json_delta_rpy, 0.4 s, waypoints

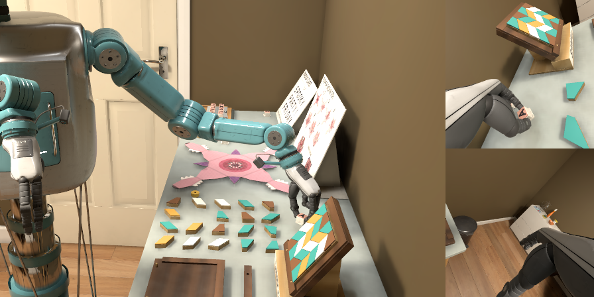R 478 51 257, 0 0 -100, 100 0 0, 96, tips 15 -12 123, 21 106 124, 4 106 125. L 316 700 56, 0 0 -100, -87 -50 0, 9, tips 15 -30 124, 16 -63 125, 7 -44 66. Base. Camera 1375 118 733, -88 29 -38, 31 95 3

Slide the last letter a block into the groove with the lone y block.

{"right": {"position": {"x": -0.2, "y": -1.1, "z": -1.1}, "rotation": {"roll": 0.0, "pitch": -0.1, "yaw": 0.1}}, "left": {"position": {"x": -30.9, "y": -63.6, "z": 30.0}, "rotation": {"roll": -0.2, "pitch": 0.3, "yaw": -34.5}, "grip": 0.00, "thumb": {"thumb_x": 1.2, "thumb_y": -13.6, "thumb_z": -3.9}, "index": {"index_x": 1.8, "index_y": 13.6, "index_z": -4.1}, "middle": {"middle_x": 0.0, "middle_y": 0.0, "middle_z": -3.0}}, "base": {"forward": -0.3, "left": 0.4, "turn_left": 0.0}}
